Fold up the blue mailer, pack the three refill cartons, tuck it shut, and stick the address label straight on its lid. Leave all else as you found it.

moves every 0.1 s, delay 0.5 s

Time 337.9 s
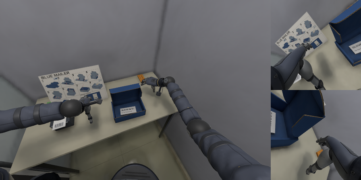C547 R527645397492593535416475548096t515488623i521606624m504606625r487606622l472604602e570608295 L431630334501600501534501406096t515536606i521371607m504370608r488369604l469375584e368565274

R521500483499504500500 L499500499 B511500521
R522500482500504500500 L498500499 B512500521
R523500481500504500500 L498500498500499500500 B512500522
R523500481500504500500 L499500499 B513500523
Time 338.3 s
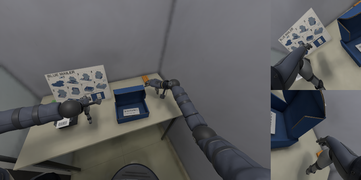C547 R534645392493593536418475551096t515488623i521606624m504606625r487606622l472604602e576613289 L430631333501600501535501406096t515536606i521371607m504370608r488369604l469375584e367565273

R523500480500504500500 L499500499 B513500523
R524500479500504500500 B513500524
R524501478500505500500 L498500499 B513500525
R523500477500505500500 B514500525
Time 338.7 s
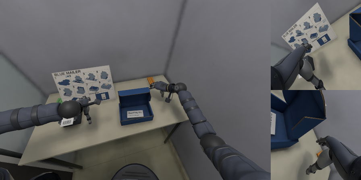C547 R543645385496593536421475556096t515488623i521606624m504606625r487606622l472604602e583616280 L429630333501600501535501406096t515536606i521371607m504370608r488369604l469375584e367565273

R524500477499505500500 B514500525
R524501477499504500500 B514500525
R524501476500504500500 L500500500 B513500526
R524500475500505500500 B513501526
